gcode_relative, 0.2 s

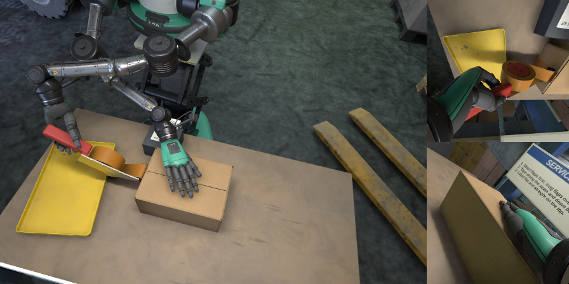R 528 272 69, 35 24 -91, 65 64 42, 29, tips 51 106 74, 27 144 96, 4 154 101, -18 145 97, -40 123 85. L 594 -35 184, 64 71 -29, 14 27 95, 16, tips 18 -31 125, 21 -64 126, 5 -60 124, -12 -51 120, -27 -57 109. Base. Camera 888 433 875, -55 -12 -83, -33 94 8

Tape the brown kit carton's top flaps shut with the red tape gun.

T1 G91 G1 X0.0 Y0.0 Z0.0 A0.0 B0.0 C0.0 S25.6
T2 G91 G1 X0.0 Y-1.0 Z10.5 A-7.0 B-2.0 C1.6 S0.9
